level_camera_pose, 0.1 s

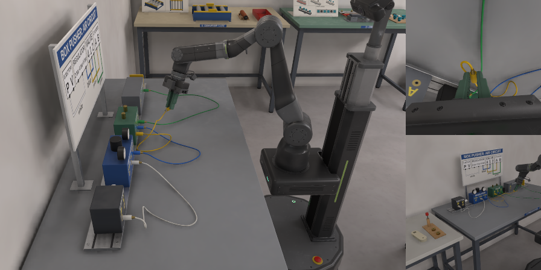R -124 706 1361, -26 92 -28, 74 0 -67, 12. Base. Camera 791, 1 53 85, 100 -3 0
R469677590474592472574500433012 B500500500

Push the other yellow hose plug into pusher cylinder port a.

R468677594469592476562501422000
